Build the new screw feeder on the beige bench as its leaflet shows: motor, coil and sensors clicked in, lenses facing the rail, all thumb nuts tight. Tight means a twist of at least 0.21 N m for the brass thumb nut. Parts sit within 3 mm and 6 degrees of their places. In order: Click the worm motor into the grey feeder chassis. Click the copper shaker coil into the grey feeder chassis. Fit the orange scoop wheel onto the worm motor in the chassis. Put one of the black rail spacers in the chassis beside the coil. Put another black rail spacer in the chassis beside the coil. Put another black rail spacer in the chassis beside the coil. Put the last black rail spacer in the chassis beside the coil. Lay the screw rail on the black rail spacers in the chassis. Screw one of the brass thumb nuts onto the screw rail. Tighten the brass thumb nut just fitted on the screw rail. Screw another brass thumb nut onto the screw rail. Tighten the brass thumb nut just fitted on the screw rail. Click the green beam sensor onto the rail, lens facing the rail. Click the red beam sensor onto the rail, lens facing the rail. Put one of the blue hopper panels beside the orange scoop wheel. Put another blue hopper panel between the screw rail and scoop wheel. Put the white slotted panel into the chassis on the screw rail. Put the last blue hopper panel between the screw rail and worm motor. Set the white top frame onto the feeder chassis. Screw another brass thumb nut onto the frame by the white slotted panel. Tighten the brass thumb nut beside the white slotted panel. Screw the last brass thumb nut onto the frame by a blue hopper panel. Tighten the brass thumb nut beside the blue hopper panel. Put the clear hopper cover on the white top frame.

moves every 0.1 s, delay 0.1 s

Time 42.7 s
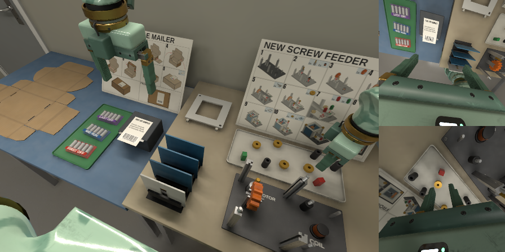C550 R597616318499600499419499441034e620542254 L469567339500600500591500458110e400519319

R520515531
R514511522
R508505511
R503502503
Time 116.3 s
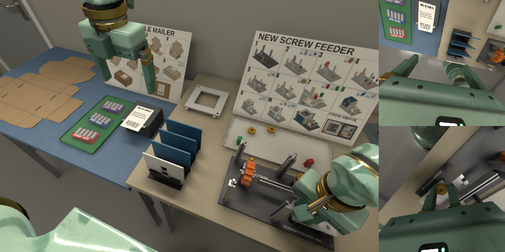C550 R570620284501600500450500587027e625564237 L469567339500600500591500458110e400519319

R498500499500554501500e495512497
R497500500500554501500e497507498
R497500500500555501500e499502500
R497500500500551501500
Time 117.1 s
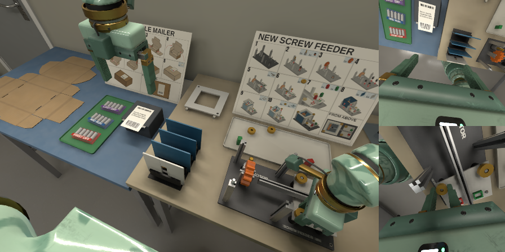C550 R570620283500600500560500580027e623570235 L469567339500600500591500458110e400519319

R500499500500500500500
hold
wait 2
R499500500500500500510
R499500500500500500508
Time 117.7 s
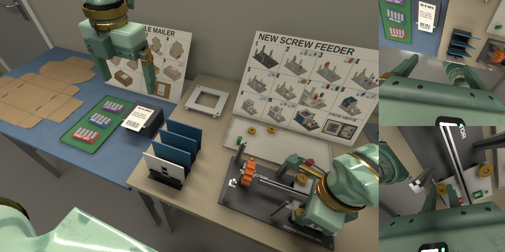C550 R570620283500600500560500580029e623570235 L469567339500600500591500458110e400519319

hold
hold
R500499499500499500500
R500500500501482500500
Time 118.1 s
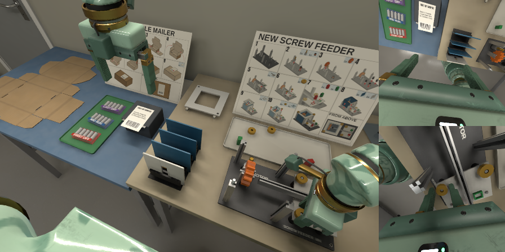C550 R570620283500600500560500580035e623571235 L469567339500600500591500458110e400519319

R499500500501461500500
R498500500500449500500
R499500499500447500500
R500500499500446500500
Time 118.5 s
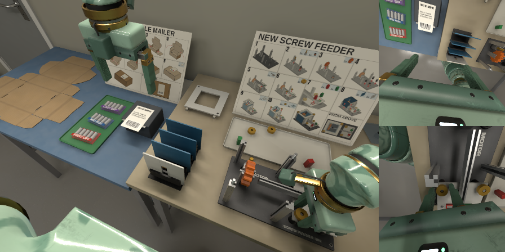C550 R569621283500600500499500600035e625565237 L469567339500600500591500458110e400519319

R500500499500446500500
R500500500500446500500
R500500500500446500500
R500500500500446500500
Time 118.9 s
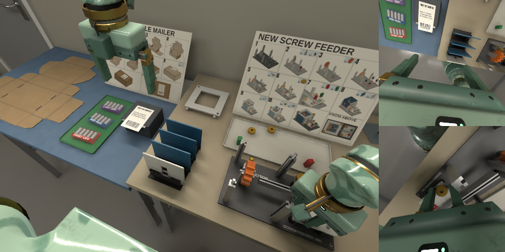C550 R569621283500600500429500570035e626559239 L469567339500600500591500458110e400519319

R500500500500445500500
R500500500500445500500
R500500499500446500500
R500500499500446500500
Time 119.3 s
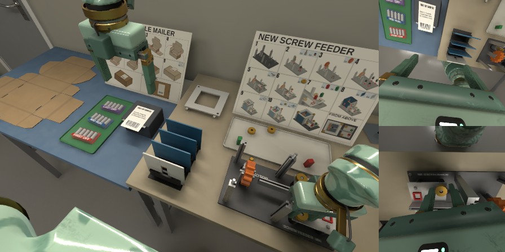C550 R569621283500600500400500499035e626553241 L469567339500600500591500458110e400519319

R500499500500446500500
R500499500500446500500
R500500500500446500500
R500500499500446500500
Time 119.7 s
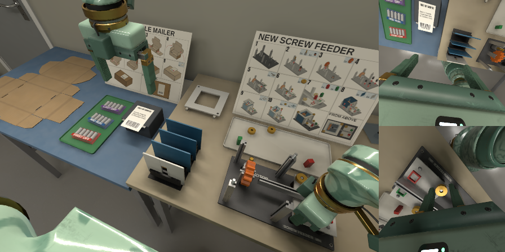C550 R569621284500600500423500436035e626549243 L469567339500600500591500458110e400519319

R500500499500446500500
R500500499500446500500
R500500499499446500500
R500500500499446500500
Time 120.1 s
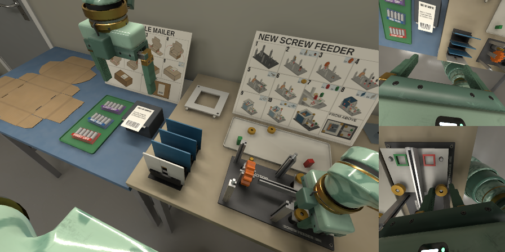C550 R569621283501600500501500400035e625542246 L469567339500600500591500458110e400519319

R500500500500446500500
R500500500500446501500
R500500499500447500500e496483506
R500500500500463500500
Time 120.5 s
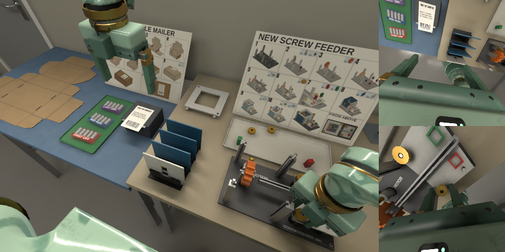C550 R569622283500600500571500429035e624536248 L469567339500600500591500458110e400519319

R500499500500484500500
hold
R500500499500500500482
hold
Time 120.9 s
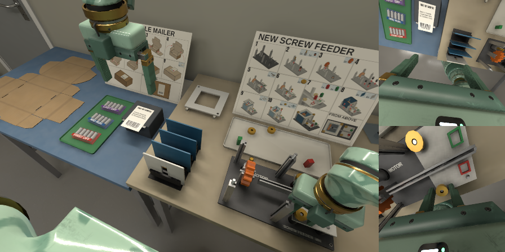C550 R569622284500600500580500440027e624535249 L469567339500600500591500458110e400519319

hold
hold
R500500500500502500500
R500500500500518500500
R500500500500538500500
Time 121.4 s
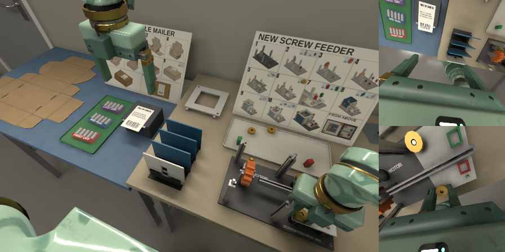C550 R569622284500600500574500433027e624535248 L469567339500600500591500458110e400519319

R500500500500550500500
R500500500500553500500
R500500499500554500500
R500500499500554500500
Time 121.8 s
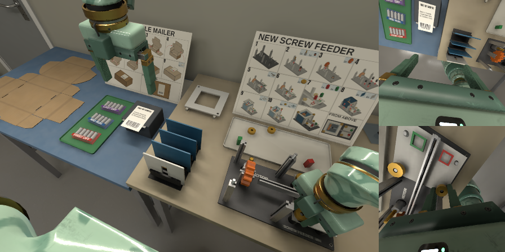C550 R569622284500600500509500400027e625541246 L469567339500600500591500458110e400519319

R500500499500554500500
R500499499500553500500
R500499499500553500500
R499499499500554500500
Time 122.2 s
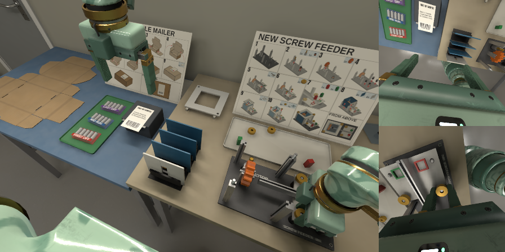C550 R569622284500600500437500422027e626547243 L469567339500600500591500458110e400519319

R499499499500554500500
R499499499500553500500
R499499498500553500500e501512495
R499499498500553501500
